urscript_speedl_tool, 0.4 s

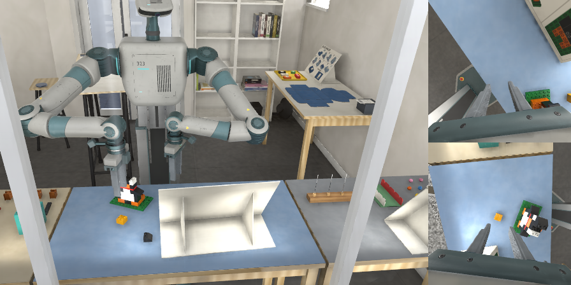R -333 776 1120, 0 100 2, 13 -1 99, 52. L -145 848 1343, 0 100 0, -30 0 -95, 49. Base. Camera 934, 1 45 89, 100 -3 0

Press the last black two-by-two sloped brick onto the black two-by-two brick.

speedl(in_tool([-0.158, -0.132, 0.116, -0.01, -0.01, -0.28]), a=5) # right
rq_move(152) # right
speedl(in_tool([0.000, 0.000, 0.000, 0.00, 0.00, 0.00]), a=5) # left
rq_move(157) # left
set_base([0.000, 0.000, 0.000])
